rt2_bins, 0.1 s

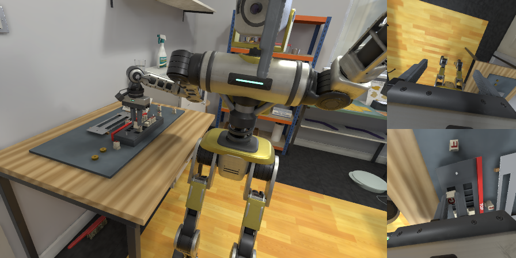R -22 -450 103, 0 0 -100, -1 -100 0, 17. L 458 83 464, 0 0 -100, 0 -100 0, 110. Base. Camera 698 18 491, -87 -24 -43, -31 95 9

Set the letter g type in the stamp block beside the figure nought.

0 128 128 126 128 128 128 224 128 128 128 128 128 128 0 128 128 128
